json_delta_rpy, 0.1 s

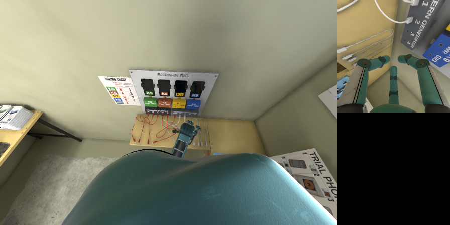R 298 -349 154, 32 -73 -60, 22 -56 80, 22, tips 0 -19 153, 17 10 152, -17 10 152. Base. Head -30 57. Camera 91 -35 855, 47 -27 -84, -49 -87 0

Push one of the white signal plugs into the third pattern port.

{"arm": {"position": {"x": -8.2, "y": -2.1, "z": -0.6}, "rotation": {"roll": 4.3, "pitch": -3.5, "yaw": -6.8}}}
